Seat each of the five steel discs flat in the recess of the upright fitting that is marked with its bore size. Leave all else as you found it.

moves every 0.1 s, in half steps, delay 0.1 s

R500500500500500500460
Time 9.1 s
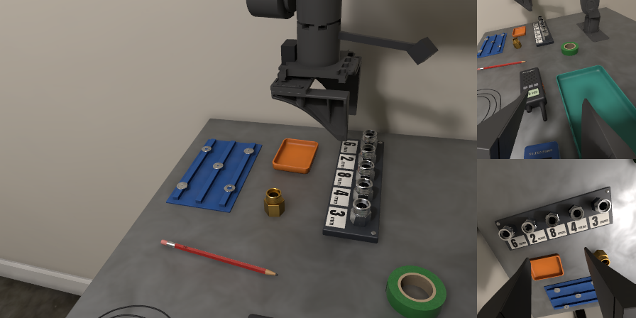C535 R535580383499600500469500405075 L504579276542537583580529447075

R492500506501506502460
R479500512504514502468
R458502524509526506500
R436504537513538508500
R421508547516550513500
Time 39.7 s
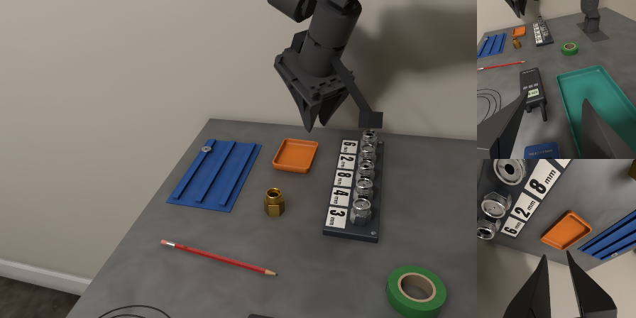C535 R521587400479589540415504447028 L504579276542537583580529447075

R391504525501532502500
R392508526501534502500
R393518525501532502500
R395528527501532502500
R400538528501532502500
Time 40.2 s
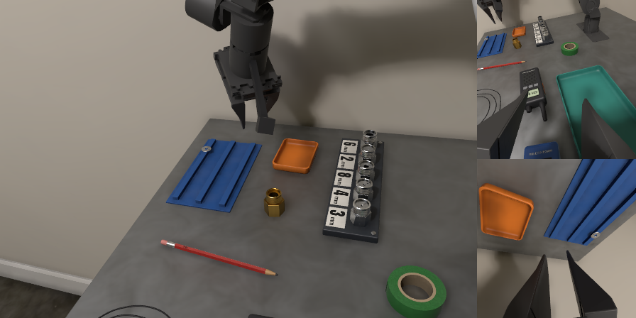C535 R495590406487588545405501470028 L504579276542537583580529447075

R409542527501530502500
R424546521500524500500
R444546514502518499500
R468542510501512497500
R485534506
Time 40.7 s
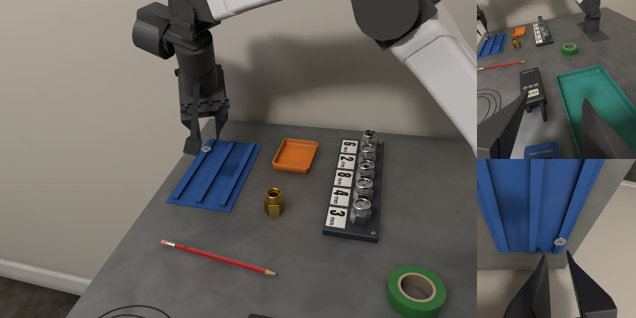C535 R478599411494588548401500487028 L504579276542537583580529447075

R496522501
R500510500500502500500
hold
hold
R499506506
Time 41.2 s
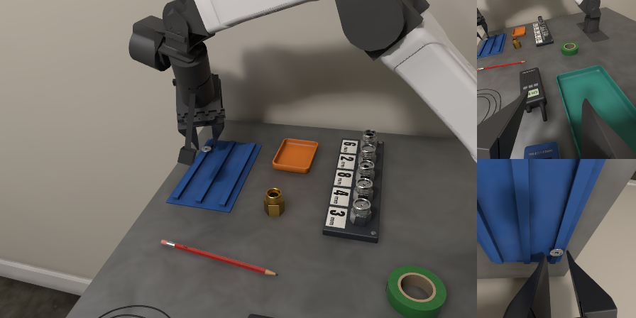C535 R478602411495588547401501488028 L504579276542537583580529447075

R497510509
R496510505
R498506504
hold
hold
R498502501500500500497
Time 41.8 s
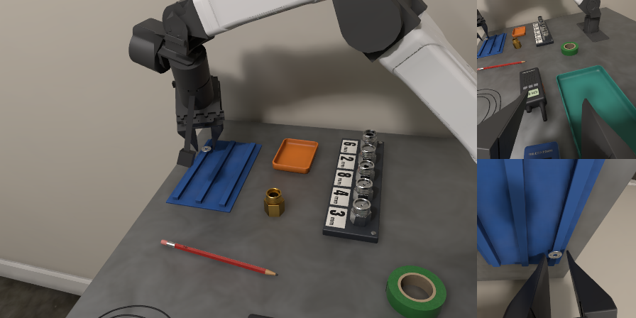C535 R478603412495588547401501488028 L504579276542537583580529447075

R498502501500500500496
R498502501500500500497
hold
R501502502500500500497
hold
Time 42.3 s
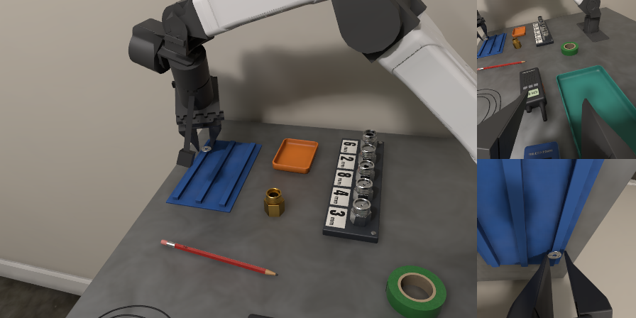C535 R478603412495588547401501488019 L504579276542537583580529447075

R500502500500500500497
hold
hold
R498500501500500500497
hold
hold
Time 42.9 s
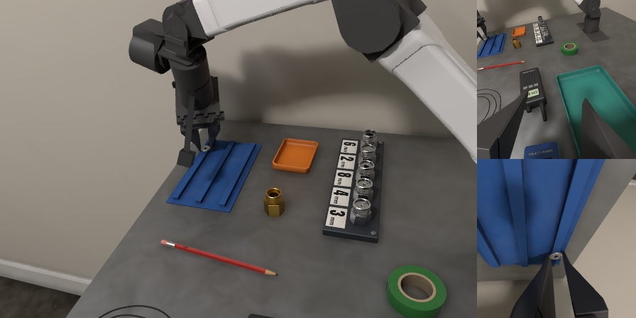C535 R478603412495588547401501488017 L504579276542537583580529447075

R500502500
hold
R501500502
R507484500
R519464499
R547442497501500502500
R576434491
R599442485501502502500
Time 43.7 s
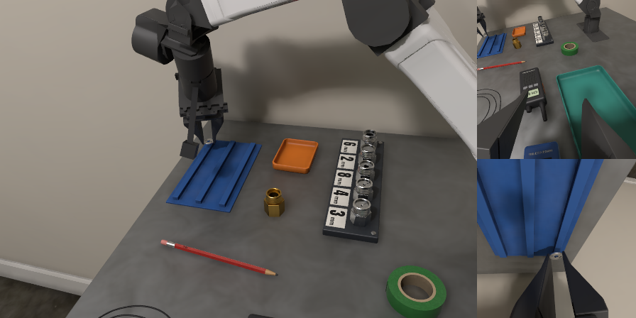C535 R483596412495588548401500489017 L504579276542537583580529447075

R608458484
R612472483501502502500
R613482485501502502500
R615488486501502504500
R616492485501502504500
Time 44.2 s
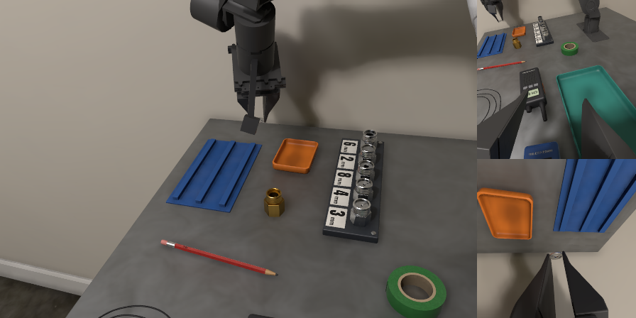C535 R509588408496587549400500491017 L504579276542537583580529447075

R615496483
R617500482501502502500
R613506485501502502500
R609512488499502503500
R594516491499502503500
